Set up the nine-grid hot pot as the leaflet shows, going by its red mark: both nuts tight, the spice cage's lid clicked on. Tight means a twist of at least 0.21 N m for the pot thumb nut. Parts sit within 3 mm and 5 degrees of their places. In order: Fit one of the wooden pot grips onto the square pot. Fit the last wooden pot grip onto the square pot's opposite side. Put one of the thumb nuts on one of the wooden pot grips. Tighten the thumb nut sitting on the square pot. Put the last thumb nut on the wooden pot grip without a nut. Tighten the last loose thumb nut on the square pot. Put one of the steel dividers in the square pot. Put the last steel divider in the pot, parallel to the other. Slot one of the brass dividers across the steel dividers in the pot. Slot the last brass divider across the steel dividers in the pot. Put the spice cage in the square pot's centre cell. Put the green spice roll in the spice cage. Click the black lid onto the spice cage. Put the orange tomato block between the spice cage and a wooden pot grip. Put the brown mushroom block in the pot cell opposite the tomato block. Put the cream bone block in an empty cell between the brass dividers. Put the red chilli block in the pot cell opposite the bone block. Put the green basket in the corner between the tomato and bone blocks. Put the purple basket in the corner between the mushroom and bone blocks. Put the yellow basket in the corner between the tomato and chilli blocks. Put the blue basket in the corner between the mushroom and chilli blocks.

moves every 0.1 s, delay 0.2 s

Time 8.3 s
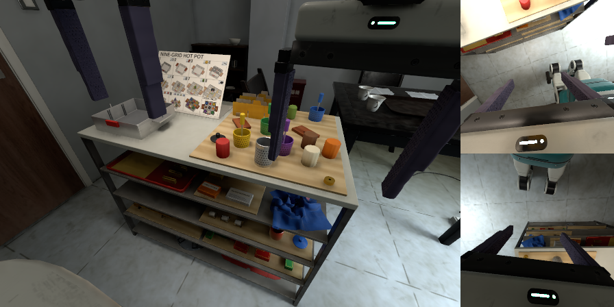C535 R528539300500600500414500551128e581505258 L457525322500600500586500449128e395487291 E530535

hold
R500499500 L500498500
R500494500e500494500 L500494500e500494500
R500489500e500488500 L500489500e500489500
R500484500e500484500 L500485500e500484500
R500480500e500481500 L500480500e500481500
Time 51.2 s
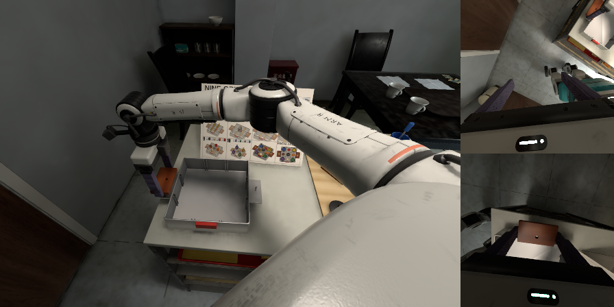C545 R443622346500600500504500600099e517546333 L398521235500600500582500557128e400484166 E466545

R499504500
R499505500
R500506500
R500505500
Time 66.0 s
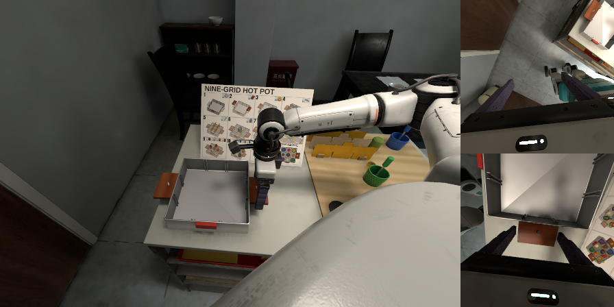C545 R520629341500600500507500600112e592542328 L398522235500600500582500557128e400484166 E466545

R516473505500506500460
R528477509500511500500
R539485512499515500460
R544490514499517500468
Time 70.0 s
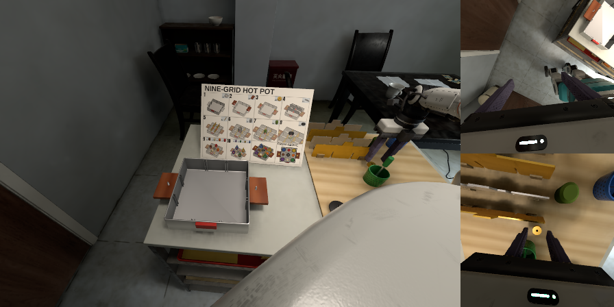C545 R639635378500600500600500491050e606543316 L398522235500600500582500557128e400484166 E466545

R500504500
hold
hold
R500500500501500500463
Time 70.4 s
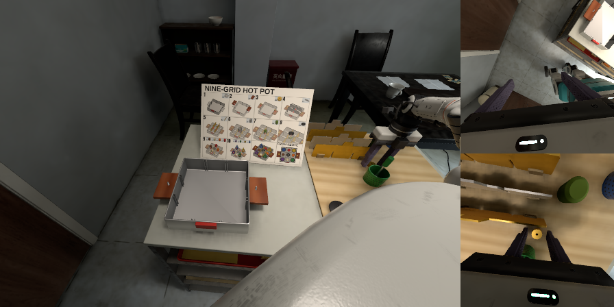C545 R639640378500600500600500491050e605544317 L398522235500600500582500557128e400484166 E466545

hold
hold
hold
hold
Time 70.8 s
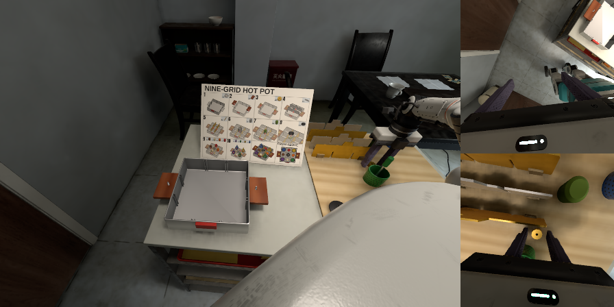C545 R639640378500600501600500491044e606544316 L398522235500600500582500557128e400484166 E466545

hold
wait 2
R500492500
R500482500
R500469500
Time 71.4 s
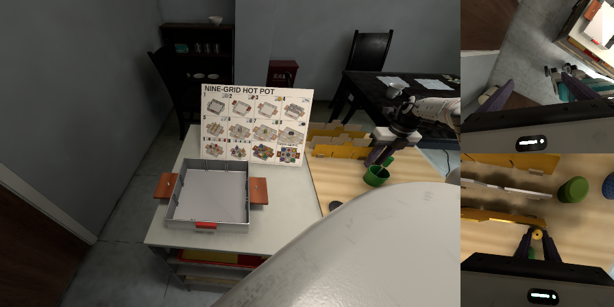C545 R639639378500600501600500491027e607543316 L398522235500600500582500557128e400484166 E466545

R499458500
R499451500499500501500
R500450499
R497453499499499500500
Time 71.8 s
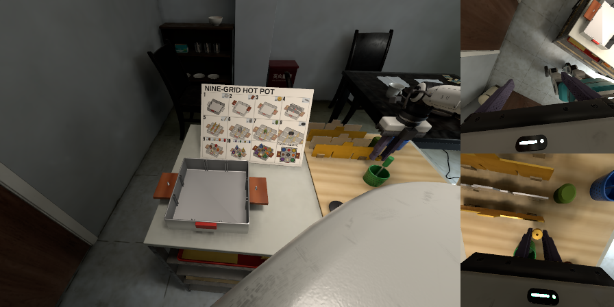C545 R639624378500600501600500491027e612537310 L398522235500600500582500557128e400484166 E466545

R491458498500496500500
R480472496500492500500
R469486495499488500500e508502487 Le500500499
R460496494499484500500e507504489
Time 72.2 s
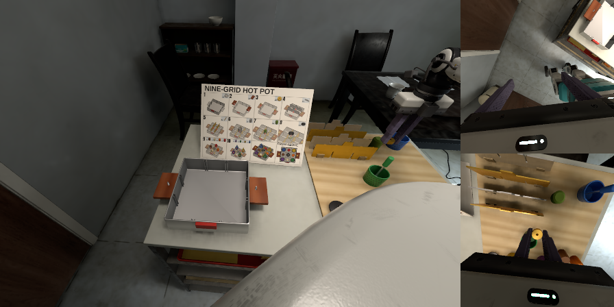C545 R636604378500600501600500496027e616535304 L398522235500600500582500557128e400484166 E466545

R455501494499483501500
R455503493499482501500
R455503493500482501500
R454503493500482501500
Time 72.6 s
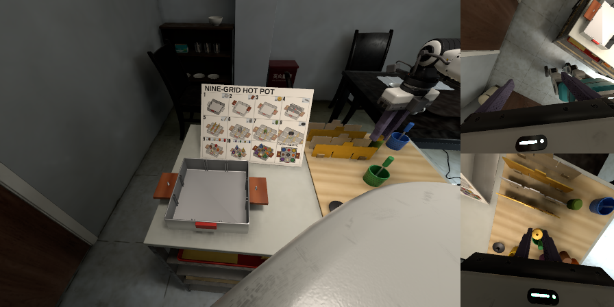C545 R618602375501600500598499520027e619536299 L398522235500600500582500557128e400484166 E466545

R454503493499482501500
R454504493499482501500
R454504492499482501500
R455504493499482501500
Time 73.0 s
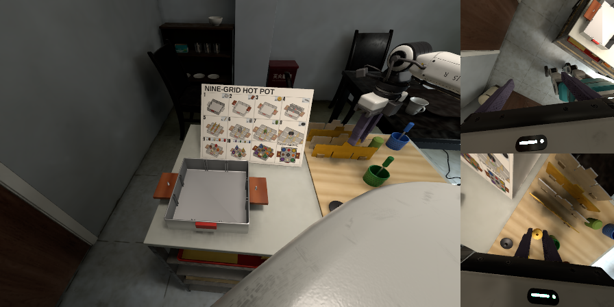C545 R598604372501600501589499546027e618535300 L398522235500600500582500557128e400484166 E466545

R455504493500483500500
R455504493500483500500
R456504493500482501500
R455504493499482501500
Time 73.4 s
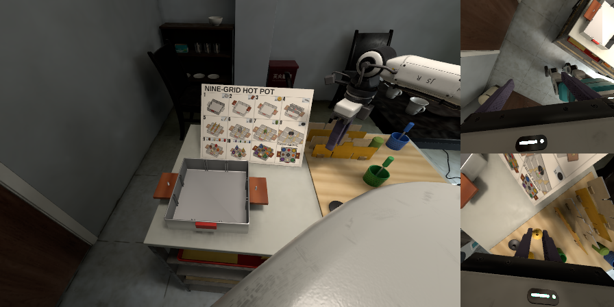C545 R578606369501600500573499569027e615535305 L398522235500600500582500557128e400484166 E466545

R455504493499482500500
R455504493500482500500
R456503493500483500500
R456503493500483501500e481500522
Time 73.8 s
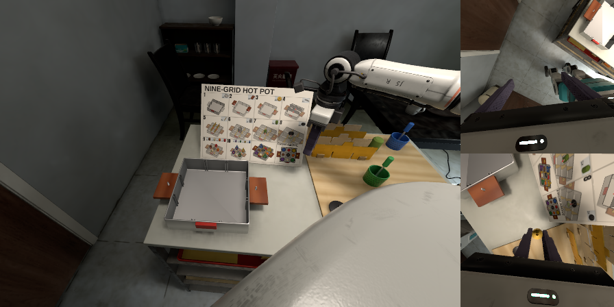C545 R558607365501600500551500586027e609536313 L398522235500600500582500557128e400484166 E466545

R455504493500482501500e478498522
R455504494500482500500e475500523
R455504494500482500500e473502523
R455504493500482501500e471502521
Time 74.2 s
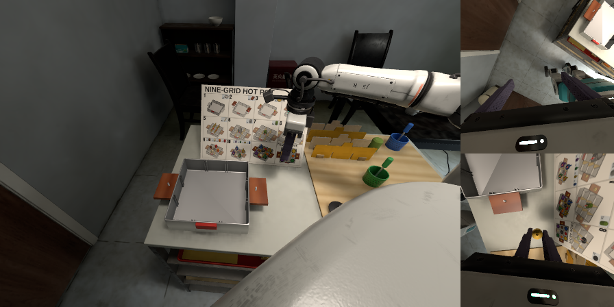C545 R538610362501600500525500597027e599538323 L398523235500600500582500557128e400485166 E466545

R455503493500483501500e469501520
R456503493500483500500
R456504493500482500500
R455504493500482501500
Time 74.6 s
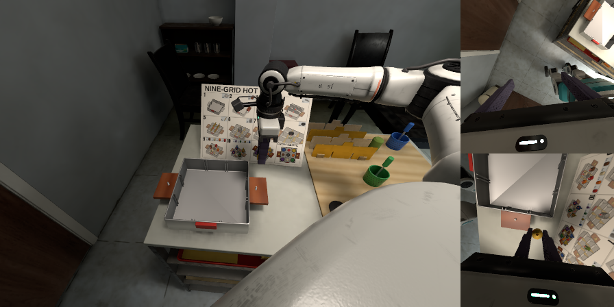C545 R518611359501600500498500600027e585538333 L398522235500600500582500557128e400484166 E466545

R455504493500482501500
R455504494500482500500
R455504494500483500500
R455504493500483501500
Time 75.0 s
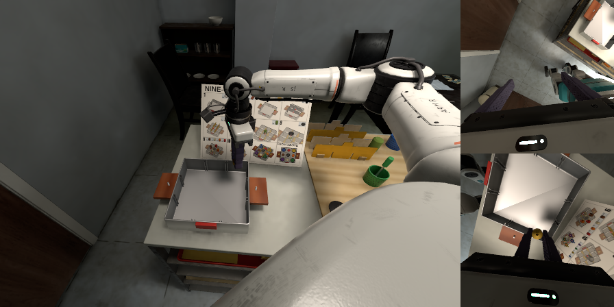C545 R500613356501600500473500596027e572539338 L398522235500600500582500557128e400484166 E466545

R456503493501482501500e460500504
R456503493501482501500e458498502
R455504493500483501500
R456505493500483500500
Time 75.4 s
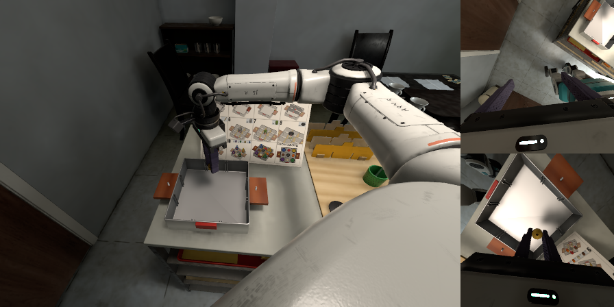C545 R477615353501600500445500583027e548540341 L398522235500600500582500557128e400484166 E466545

R457505494501483501500
R460507494501484501500
R465508494500486501500
R474506496500490500500
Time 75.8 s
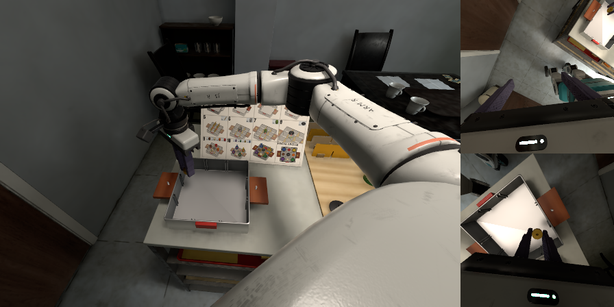C545 R458617350501600500425500566027e529541338 L398521235500600500582500557128e400484166 E466545

R484504498501494500500
R493502499501497501500
R498500500500499501500
R500500500
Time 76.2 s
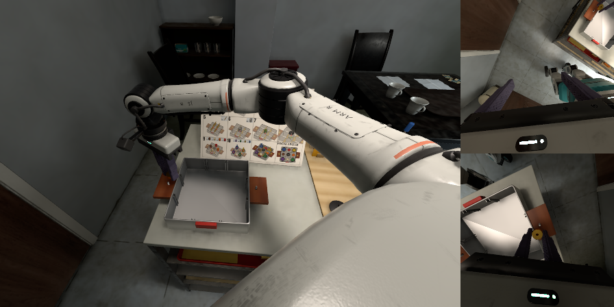C545 R448619348501600501417501555027e521542335 L398521235500600500582500557128e401484166 E466545

hold
hold
hold
R500500500
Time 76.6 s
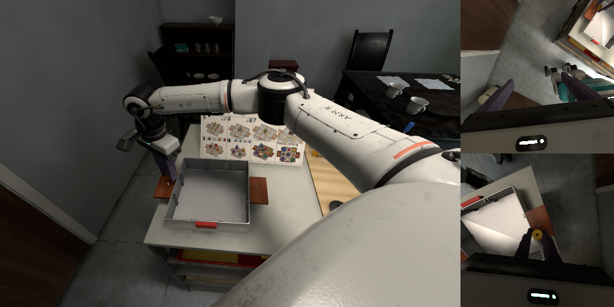C545 R448619348500600500416500555027e521543335 L398521235500600500582500557128e400484166 E466545

R498502499
R497503497
R497503496
R497502496
R497502497
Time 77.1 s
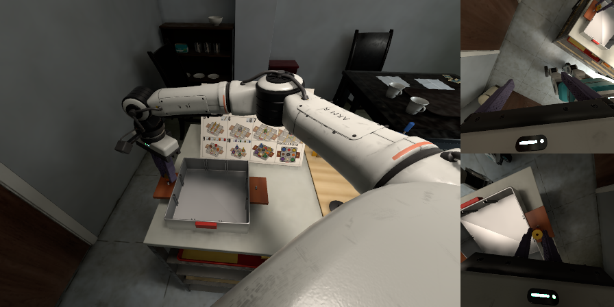C545 R447620347500600500416500555027e520543335 L398521235500600500582500557128e400484166 E466545

R498503498
R498503497
R498503497
R499503499
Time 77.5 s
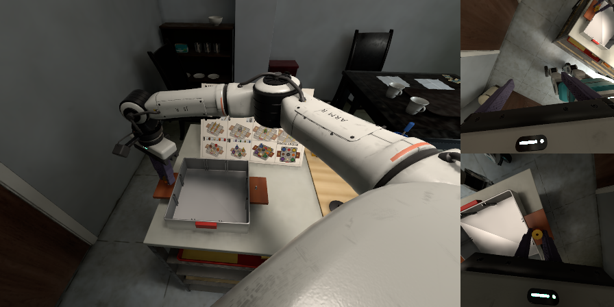C545 R446622346500600500416500555027e519544334 L398521235500600500582500557128e400484166 E466545

R499504500
R499505500
R500505500
R500505500
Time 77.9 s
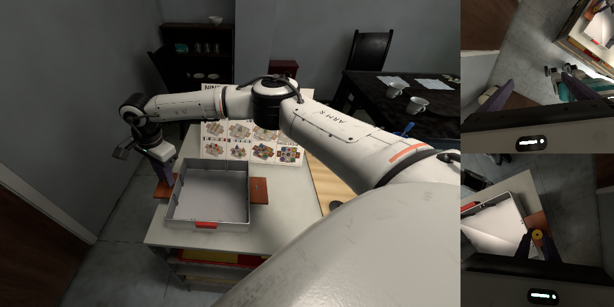C545 R445624346501600500416500555027e518545334 L398521235500600500582500557128e400484166 E466545

hold
hold
R499503500
hold
R500500500
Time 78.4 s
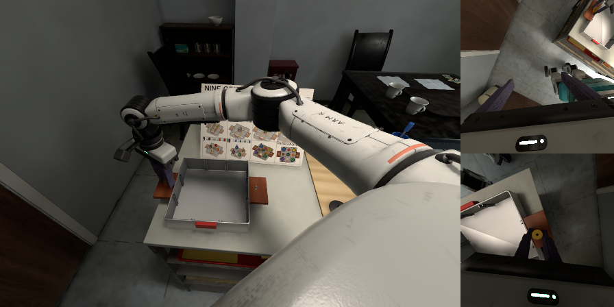C545 R445624346500600500416500555027e518545334 L398521235500600500582500557128e400484166 E466545

hold
hold
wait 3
R499500500500522501500
R499500500500544501500
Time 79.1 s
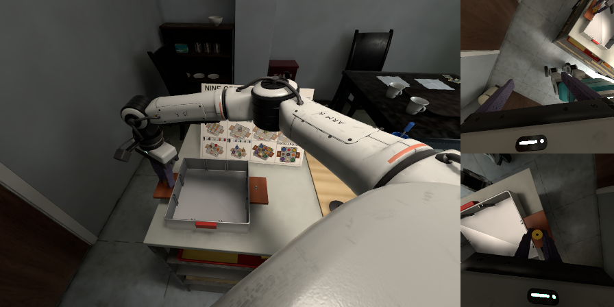C545 R445624346500600500416500555027e518545334 L398521235500600500582500557128e400484166 E466545

R499500501500551501500
R499500501500552501500
R499500501500552501500
R500500502500551501500
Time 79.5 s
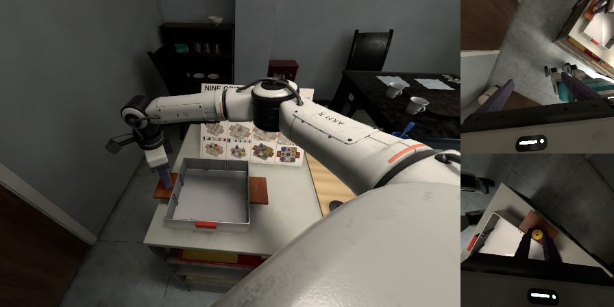C545 R445624346500600500475500597027e518546334 L398521235500600500582500557128e400484166 E466545

R500500502501551501500
R500500502501552501500
R500500502501552501500
R500500503501552501500
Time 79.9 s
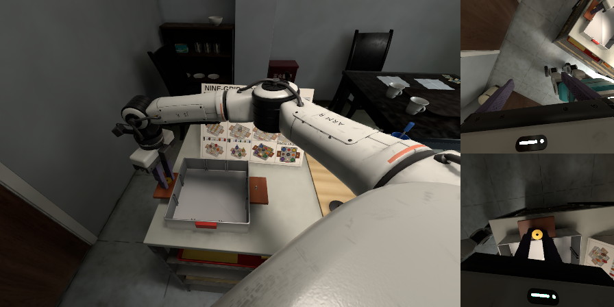C545 R445624346500600500543500590027e519546334 L398521235500600500582500557128e400484166 E466545

R500500503501552500500
R500500503501552500500
R501500503501552500500
R501500503501552500500
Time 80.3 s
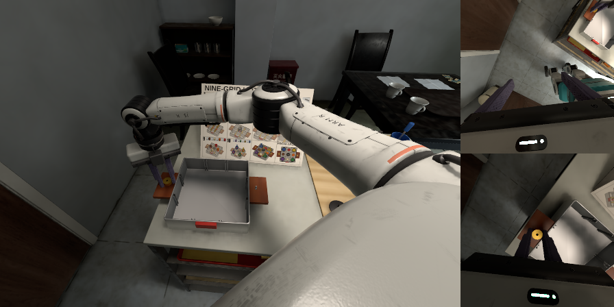C545 R445624346500600500597500523027e519547334 L398521235500600500582500557128e400484166 E466545

R501500503502552500500
R501500503501552500500
R502500503501552500500
R502500502501552500500
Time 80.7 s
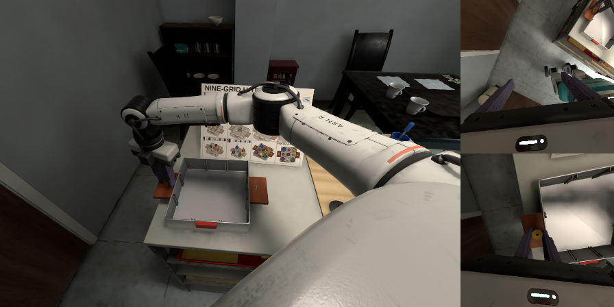C545 R445625346500600500584500446027e519548334 L398521235500600500582500557128e400484166 E466545

R502500502501552500500
R502500502501548499515
R502500502501529499509
R502500502501510500500
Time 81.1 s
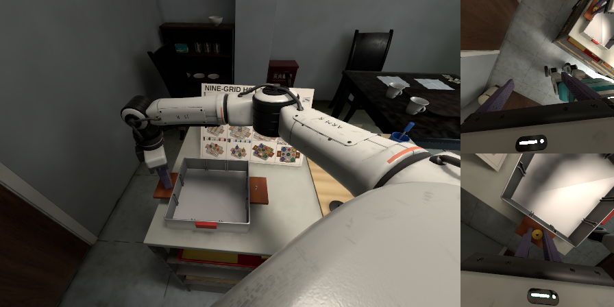C545 R445625346501600500522500402027e519549333 L398521235500600500582500557128e400484166 E466545

hold
R501500500500496499500
R500500500500476499500
R499500500500456500500
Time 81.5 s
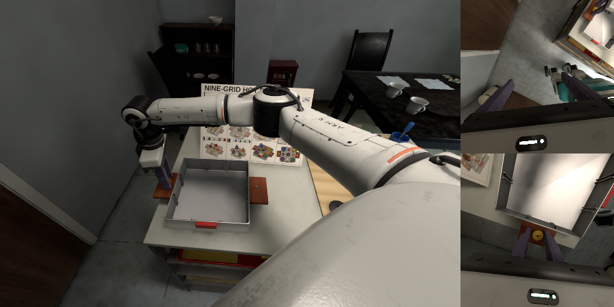C545 R446625346501600501515500401036e519549333 L398521235500600500582500557128e400484166 E466545

R500500500500447500500
R500500500500446500500
R500500500500446500500
R500500500500446500500
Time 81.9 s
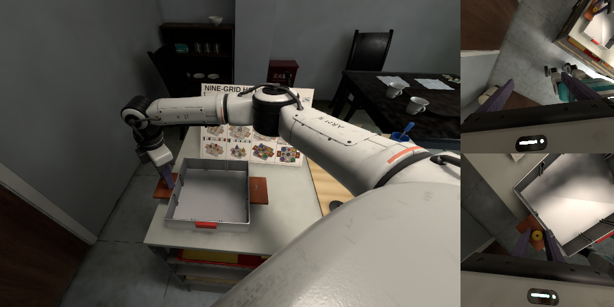C545 R446625346501600501578500438036e519548334 L398521235500600500582500557128e400484166 E466545

R500500500500446500500
R500500500500446500500
R500500500500447500500
R500500500500447500500
